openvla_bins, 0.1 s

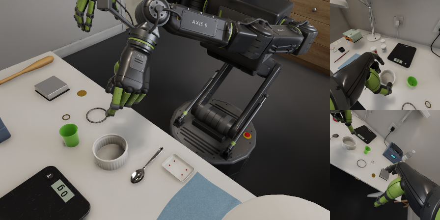R -190 -268 738, -6 71 70, -65 50 -57, 96, tips 15 -12 123, 21 106 124, 4 106 125, -13 107 122, -28 104 102. L -131 -19 563, -55 65 53, -16 -70 69, 41, tips 15 -8 117, 15 -86 118, 7 -44 74, -10 -41 66, -22 -39 60. Camera 565, 7 -71 -70

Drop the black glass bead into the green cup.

done
